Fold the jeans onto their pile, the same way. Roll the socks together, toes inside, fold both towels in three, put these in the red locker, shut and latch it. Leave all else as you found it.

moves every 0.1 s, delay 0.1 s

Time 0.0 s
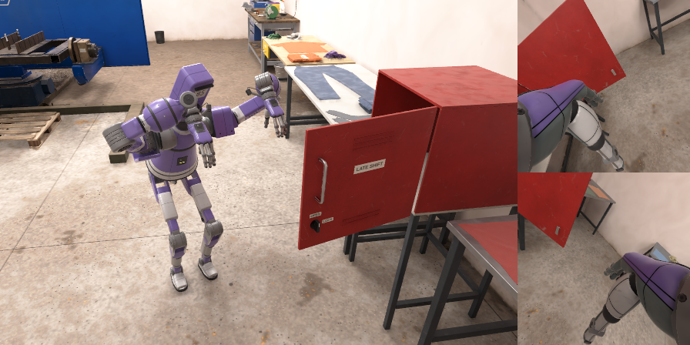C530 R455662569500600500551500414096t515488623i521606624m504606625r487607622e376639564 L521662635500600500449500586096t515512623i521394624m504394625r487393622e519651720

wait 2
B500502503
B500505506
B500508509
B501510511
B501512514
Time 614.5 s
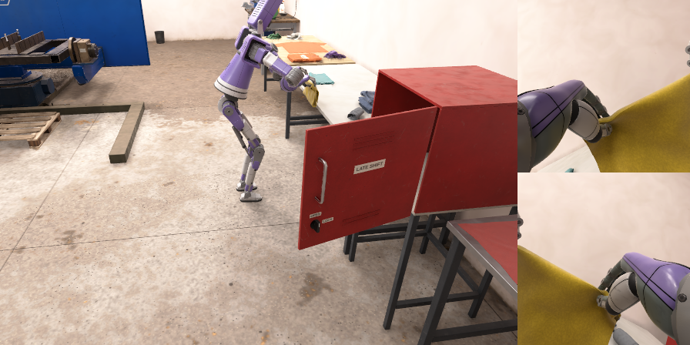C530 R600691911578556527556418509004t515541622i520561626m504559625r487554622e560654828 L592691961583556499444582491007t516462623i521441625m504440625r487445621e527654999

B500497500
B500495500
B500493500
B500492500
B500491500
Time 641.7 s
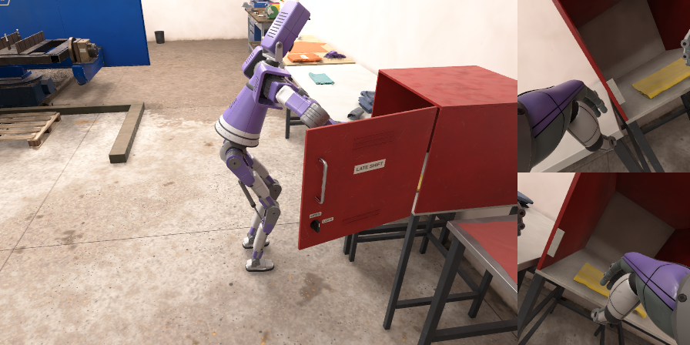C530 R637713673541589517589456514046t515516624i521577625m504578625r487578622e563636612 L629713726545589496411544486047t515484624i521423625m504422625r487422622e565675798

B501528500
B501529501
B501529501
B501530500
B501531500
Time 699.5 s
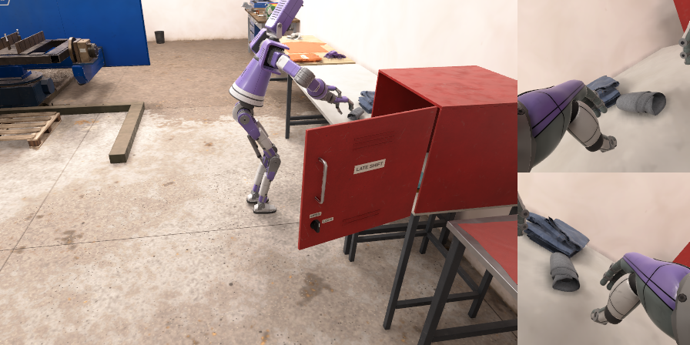C530 R647708829542590515589456514047t514516625i521578626m504577626r487578621e569637766 L639708881544590498411544486047t515484624i521422625m504422625r487422622e573676952

B505508501
hold
hold
hold
hold
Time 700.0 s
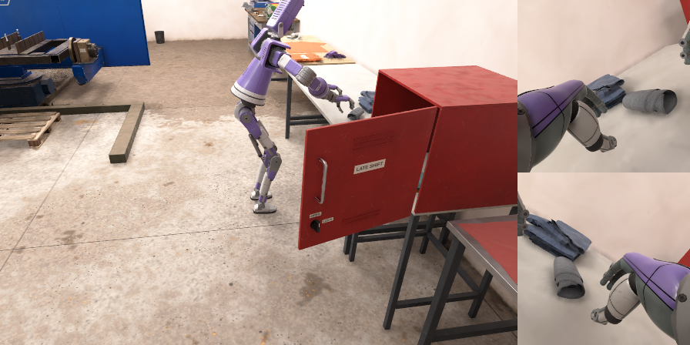C530 R648708833542590515589456514047t514516625i521578626m504577626r487578621e570637768 L640708884544590498411544486047t515484624i521422625m504422625r488422622e574676954

hold
R503495504500503502500t501499500i500501500m500502500r501502500 L499494508
R507489507500506503500t501498500 L498488516500501501500
R511484512501509504500t500496500i500503500m500504500r500504500 L498482524501501501500
R512482514501511506500t500498500i500502500m500502500r500502500 L497479528501501501500
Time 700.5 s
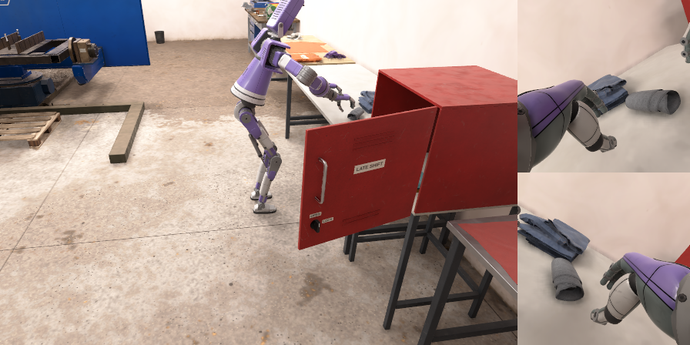C530 R650705834540591513591459509049t515515625i521579625m504579626r488580621e574636770 L640705889544590498411543487047t515484624i521422625m504422625r488422622e573674960

R513480515500512507500t500496500i500504500m500504500r500504500 L497477530501501502500e496483530
R513480515500512507500t500498500i500502500m500502500r500502500 L497477530501502502500e496481530
R513480515500512506500t500495500i500505500m500504500r500504500 L497477531501502502500e493481530
R513480514500512506500t500498500i500502500m500502500r500502500 L496477531e491482529
R514479514500512506500t500495500i500505500m500505500r500505500 L497476530501501501500
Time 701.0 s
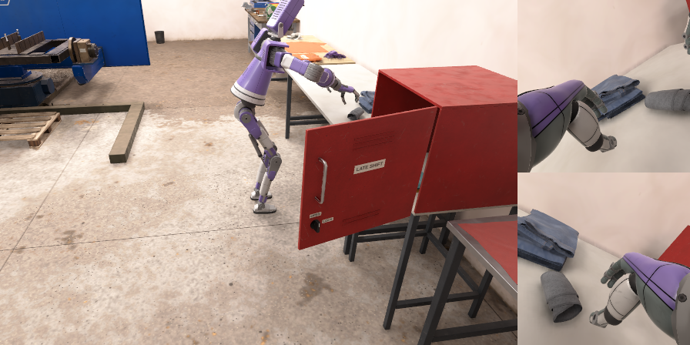C530 R656695842531595507595470488060t515509625i521584626m504584626r488585621e586632779 L638693905541591498409541490047t515484624i521422625m504422625r488422622e570664976

R513480515500512507500t500498500i500502500m500502500r500502500 L497477531502501502500
R514479515500512506500t500495500i500505500m500505500r500505500 L497476531501501502500
R514480515501512506500t500497500i500503500m500503500r500503500e521487525 L497476531501502502500
R513480514501512506500t500494500i500505500m500505500r500505500 L497477530
R513479514500512506500t500497500i500503500r500503500 L496477530501501501500
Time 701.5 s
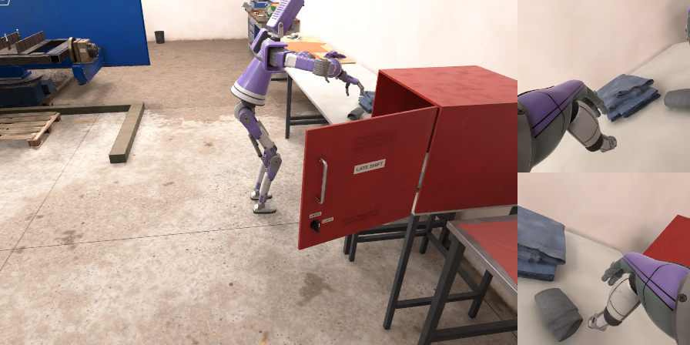C530 R663684850521598502592481467071t515504625i521590626m504590626r488590622e597627791 L636680921539592499408539493047t515484624i521422625m504422625r488422622e562654989

R514480514500512507500t500495500i500505500m500505500r500505500 L496477531501501502500e481476523
R514480514500512506500 L497476530501502502500e481475521
R513480514500512506500t500495500i500504500m500504500r500504500 L497477530e479478519
R513480514500512506500i500503500m500503500r500503500 L497477530501501501500
R514480514501512506500t500496500i500504500m500504500r500504500 L497476531501501502500
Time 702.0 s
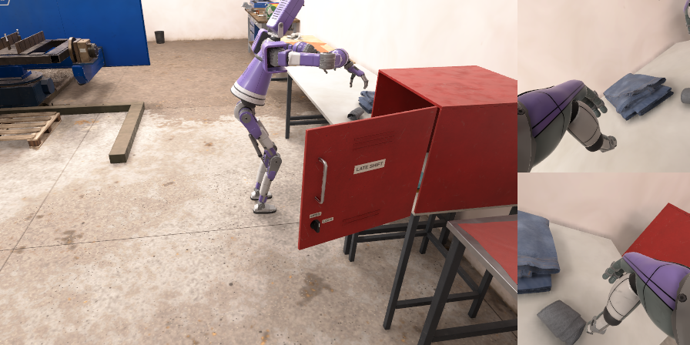C530 R670674857509600500584492447085t515497625i521597626m503596626r488597622e606622807 L634668937537593500407537496047t515484624i521422625m504422625r488422622e551643999

R513481514501511506500t500497500i500503500m501504500r500504500 L497477530501502502500
R511485511500509505500t500497500i500502500 L497482524
R508488509500507503500 L498487518
R504494504 L499494509500500501500
R501498501500501500500 L500497503
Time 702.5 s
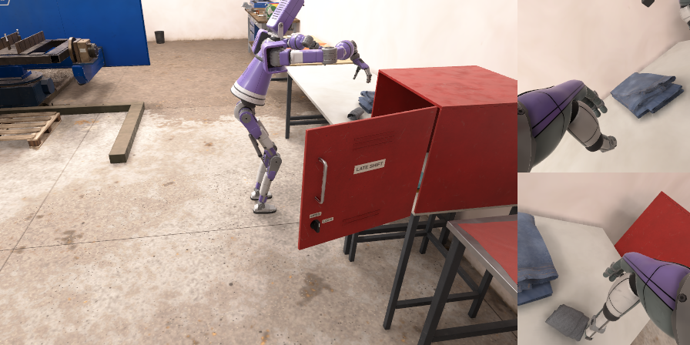C530 R675666863500600500574500433093t515492624i521601626m504601626r487601622e610618820 L632658950535594500406535498047t515484624i521422625m504422625r488422622e543636999

hold
R500500500
R500501500 L500501500
R500505500e502509499 L501505500e502507500
R500513500500500501500e504524499 L501512500e503519499
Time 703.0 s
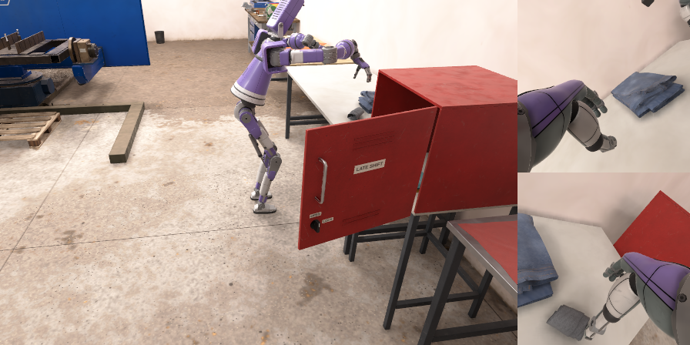C530 R675666863500600500574500433094t515492624i521601626m504601626r487601622e610620820 L633659950534594500406534498047t515484624i521422625m504422625r488422622e543637999

R500520500e506537499 L500519500500500501500e505530499
R501522500e506542499 L500521500e505535499
R500526499e506545499 L500526500e505538499
R500529500e505547500 L500529500e503539498
R500525500e504541501 L500526500e503534499
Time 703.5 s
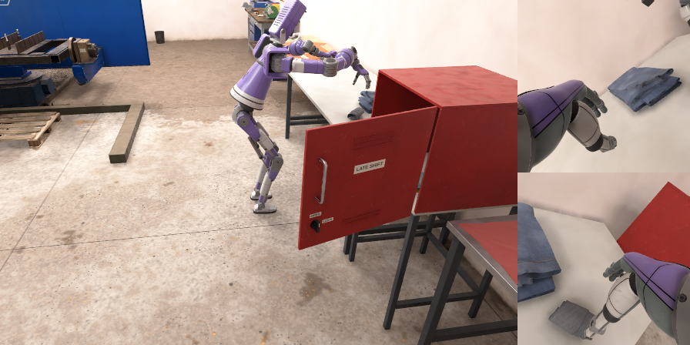C530 R675680863499600500574501433094t515492624i521601626m504601626r487601622e613642819 L633672950533594500406533498047t515484624i521422625m504422625r488422622e545656999

R500522500e503536501 L500522500e503531499
R500519500e503532501 L500519500e504528499
R500522500e503533502 L500521499e503529499
R500519501e503531502 L500520500e503527499
R500521501e502532503 L500521500e503529499
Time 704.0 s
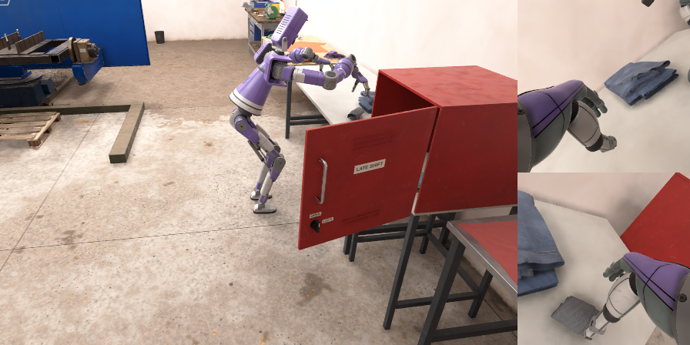C530 R675691863499600500574501433094t515492624i521601626m504601626r487601622e614660820 L633683950533594500406533498047t515484624i521422625m504422625r488422622e547671999

R500520500e502532503 L500520500e503528498
R500522500e501532503 L500521500e502528498
R500520500e502528502 L500520500e502526498
R500519500e502523500 L500519500e503525499
R500520500e503521498 L500520500e503528498
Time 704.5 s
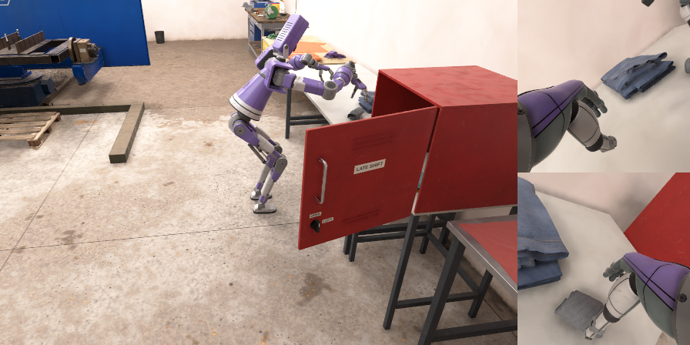C530 R675702863499600500574501433094t515492624i521601626m504601626r487601622e615676821 L633694950533594500406533498047t515484624i521422625m504422625r488422622e548685999

R500519499e503519497 L500520500500500499500e503530497
R500515499500500499500e504516497 L500516500e505529497
R500508500e503510498 L500509500e506522496
Le504512496
L500500500
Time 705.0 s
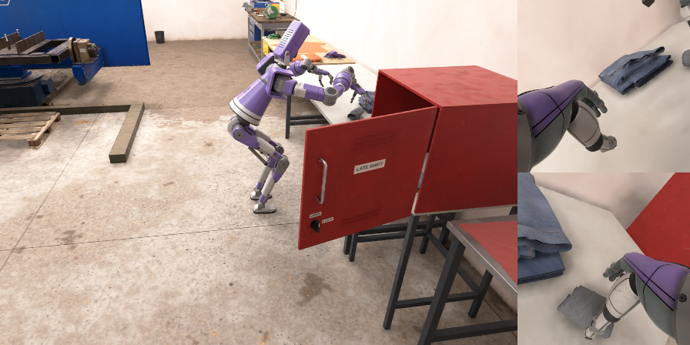C530 R675708863500600500574500433094t515492624i521601626m504601626r487601622e617682819 L633700950534594500406534498047t515484624i521422625m504422625r488422622e550698999

hold
hold
hold
R500510500e500499498
R501519501e499500496
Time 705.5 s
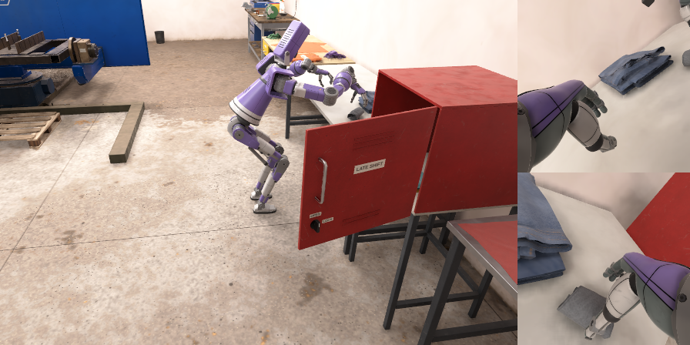C530 R675710863500600500574500433094t515492624i521601626m504601626r487601622e616682819 L633701950534594500406534498047t515484624i521422625m504422625r488422622e550698999

R501523500500499500500e498505496
R500524500
R500524500
R501523501
R501523501499499500500
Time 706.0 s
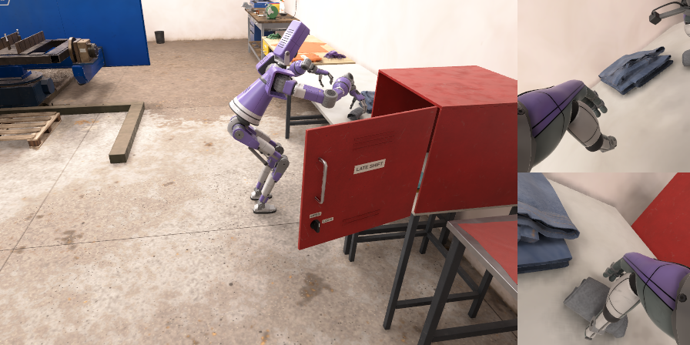C530 R676722863500600500575500434094t515492624i521601626m504601626r487601622e615687818 L633701950534594500406534498047t515484624i521422625m504422625r488422622e550698999

R500522501
R500513500
R500505500
hold
Rt500503500i500498500m500498500r500498500
Rt500504501m499500500
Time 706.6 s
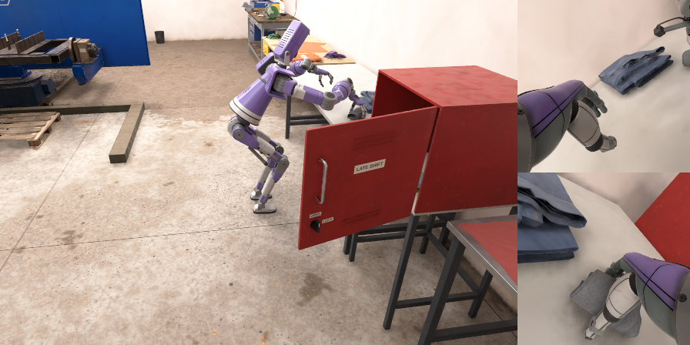C530 R676728863500600499575500434090t515494625i521599626m504600626r488600622e614690818 L633701950534594500406534498047t515484624i521422625m504422625r488422622e550698999

Rt500501500m500499500
Rt500503501i500499500
Rt500507501i500497501m500498500r500497500
Rt500502500i500498500m500496500
Ri500499500m499500500
Rt500496499i500501499m500499500
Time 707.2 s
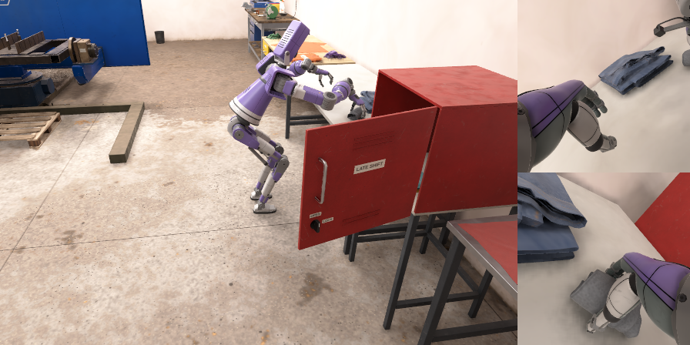C530 R676728863500600499575500434083t515498625i521596626m504597626r488597622e614690818 L633701950534594500406534498047t515484624i521422625m504422625r488422622e550698999

Rt500499500i500501500
Rt500505501i500498501m500498500
Rt500499500i499500500m500501500
Rt500503500i500498500m500499500
Rt500506501i500496500m500498500
Rt500509501i500495501m500497500
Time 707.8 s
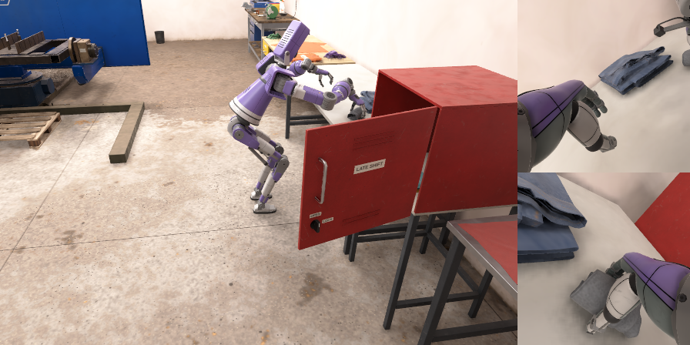C530 R676728863500600499575500434079t515501626i521594626m504596626r488597622e614690818 L633701950534594500406534498047t515484624i521422625m504422625r488422622e550698999

Rt500496499i500501500m500499500r500498500
Rt500496498i500501499m500499500r500497500
Rt500494499i500503499r500495500
Rt500504501i500498500m500497500r500495500
Rt500503500i500498500m500497500r500498500
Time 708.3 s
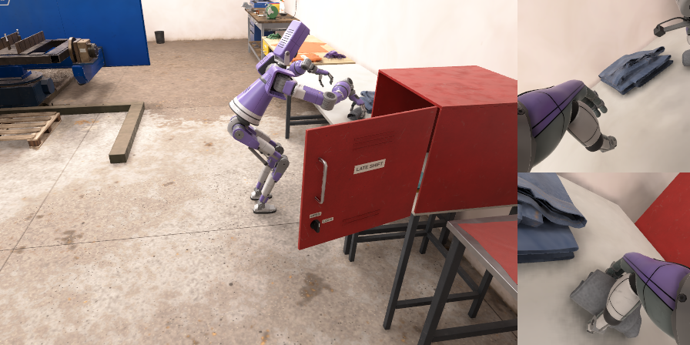C530 R676728863500600499575500434079t515500625i521594626m504594626r488592622e614690818 L633701950534594500406534498047t515484624i521422625m504422625r488422622e550698999

Rt500501500i500499500m500500499r500498500
Rt500504500i500498500m500500499
Rt500500499m500499500r500501500
Rt500499500i500500499r500498500
Rt500504500i500497500m500496500r500496500
Rt501510500i500494500m500495500r500495500
hold
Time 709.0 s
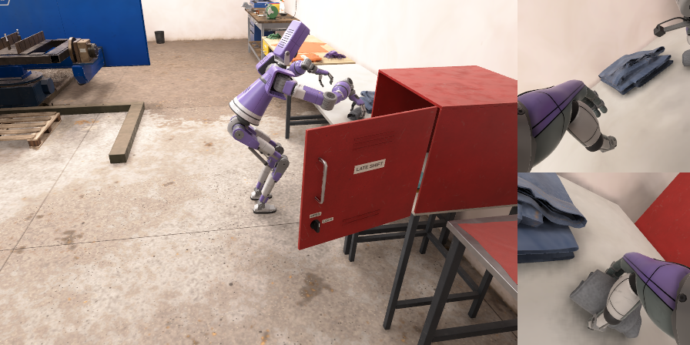C530 R676728863500600499575500434065t515508625i521588626m504588625r488587622e614690818 L633701950534594500406534498047t515484624i521422625m504422625r488422622e550698999

Rt500508499i500494500m500495500r500496500
Ri500495500m500494500r500494500
Rr500494500
Rt500499500i500499500m500498500r500498500
Rt500495500i500503500m500502500r500503500
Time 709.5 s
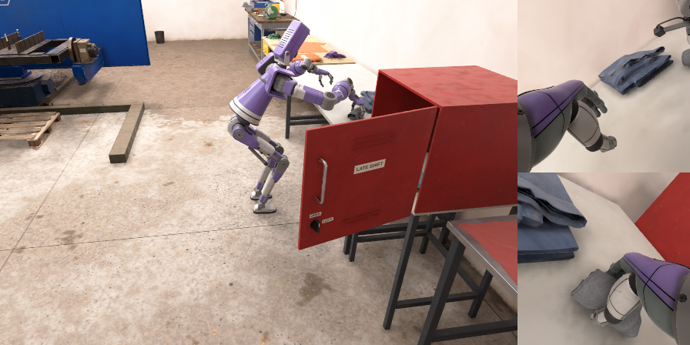C530 R676728863500600499575500434051t515515624i521581626m504582625r488580622e614690818 L633701950534594500406534498047t515484624i521422625m504422625r488422622e550698999

Rt500493500i500504500m500504500r500506500
Ri500504500
hold
Rt500501500i500498500m500498500r500498500
Rt500506500m500498500r500494500
Rt500511500i500496500m500498500
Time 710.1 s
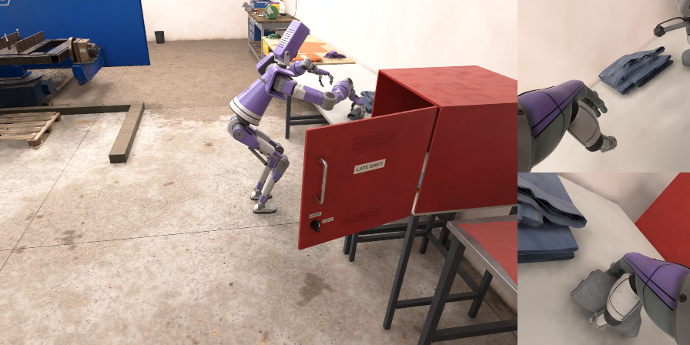C530 R676728863500600499575500434058t515510624i521584626m504584625r488583622e614690818 L633701950534594500406534498047t515484624i521422625m504422625r488422622e550698999

Rt500513499i500494500m500497500r500496500
Rt500510499m500496500r500497500
Rt500507499i500495499m500495499r500495500
Rm500496500r500495500
Rt500499500r500497500
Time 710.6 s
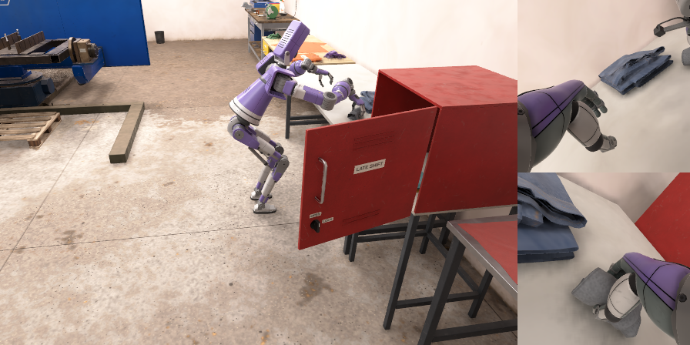C530 R676728863500600499575500434038t515524623i521576625m504578625r488576622e614690818 L633701950534594500406534498047t515484624i521422625m504422625r488422622e550698999

Rt500494501i500499500r499500500
Rm500498500r500501500
Rt500499501i500499501m500497500r500498500
Rt500502500m500499500r500496500
Rt500508499i500497500m500499500r500496500
Rt500512498i500494499m500497499r500496500
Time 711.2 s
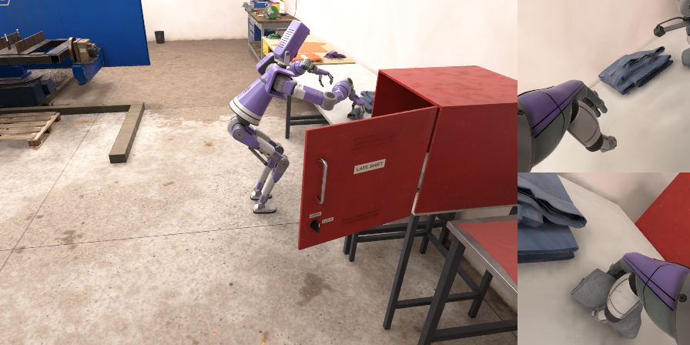C530 R676728863500600499575500434040t515520624i521575626m504576625r487573622e614690818 L633701950534594500406534498047t515484624i521422625m504422625r488422622e550698999

Rt500512498i500494499
Ri500495499m500497499r500497500
Rt500502500m500498500r500497500
Rt500499501i500499500r500497500
Rt500498501m500499501r500497500
hold
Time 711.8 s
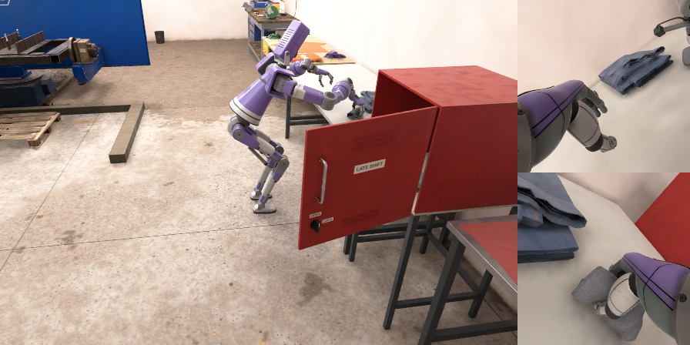C530 R676728863500600499575500434028t515528624i521570625m504571625r487567622e614690818 L633701950534594500406534498047t515484624i521422625m504422625r488422622e550698999

Rt500499500r500498500
Rm500499500r500498500
hold
R500499500
R500495500t500499500
R500489500501500500500
R499484500
R499481499e503489499
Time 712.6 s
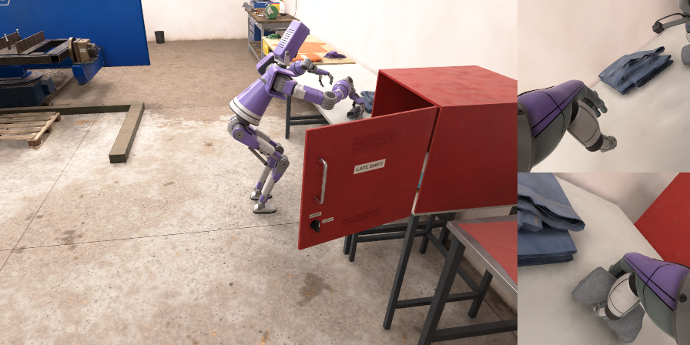C530 R675724863500600500575500434029t515526624i521569625m504570625r487566622e615688818 L633701950534594500406534498047t515484624i521422625m504422625r488422622e550698999

R498480499i500501500e503488498
R498480500500500499500
R497480500499499498500
R495481500498497497500
R494481499497496496500e500486493
